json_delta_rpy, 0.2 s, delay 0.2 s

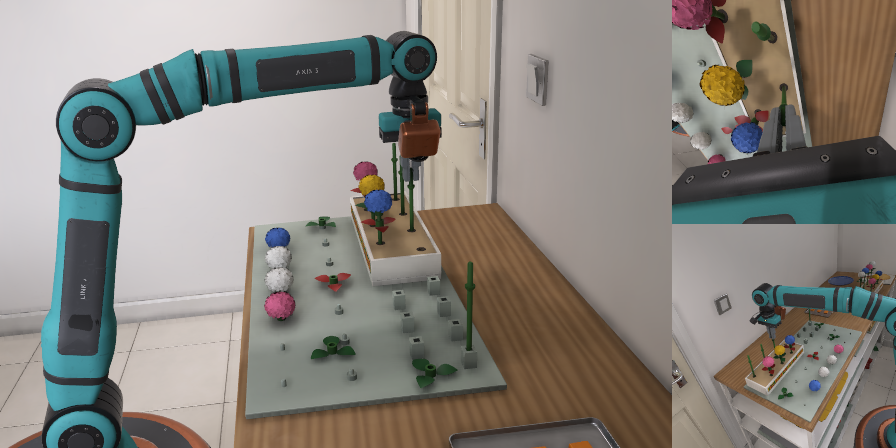R 731 155 180, 0 0 -100, 100 7 0, 7. Camera 572 -1054 595, 1 92 -39, 100 -3 -7

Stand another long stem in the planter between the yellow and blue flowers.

{"arm": {"position": {"x": -0.4, "y": 0.3, "z": -0.3}, "rotation": {"roll": -0.1, "pitch": 0.1, "yaw": 0.0}, "grip": 0.23}}
